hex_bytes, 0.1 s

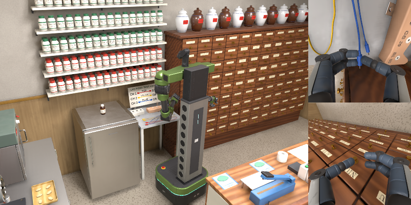R 738 1330 2890, 41 75 51, -67 64 -39, 20, tips 0 -19 130, 12 18 131, -12 18 131. L 182 1343 2776, -10 97 24, -50 -25 83, 4, tips 0 11 127, 12 -10 129, -12 -10 130. Base. Camera 1385, 0 41 91, 100 0 0

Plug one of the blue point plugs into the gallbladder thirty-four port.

800800800800800800D718008008008008008008008008008688397976F68338DCFFF800800800800800800800800800800800800
